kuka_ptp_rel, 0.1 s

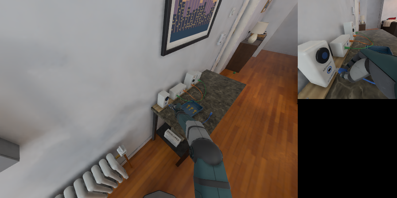R joints -69 68 62 -7 62, 320 780 66, -31 68 -67, 91 41 0, 3, tips 17 34 124, 16 59 125, 7 45 63. Torso joints 575. Base. Head 75 45. Camera -39 252 769, 18 68 -71, 97 -26 0

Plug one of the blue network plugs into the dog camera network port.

PTP_REL {A1 -0.35, A2 0.89, A3 -1.88, A4 0.97, A5 -0.07}
GRIP(0.2)
